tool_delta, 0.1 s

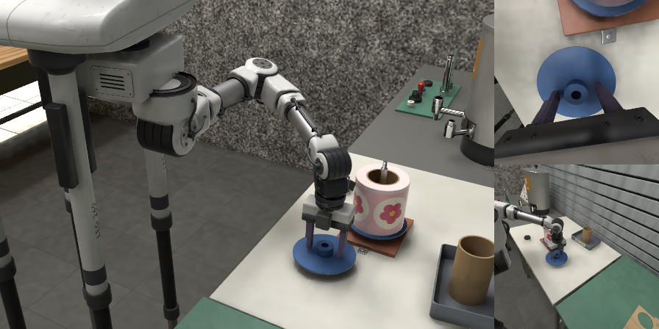R 187 823 1074, -1 100 0, 90 1 -43, 66. Base. Camera 867, 0 49 87, 100 0 0

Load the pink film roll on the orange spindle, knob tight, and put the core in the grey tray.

R500500500500500500460 B500500500
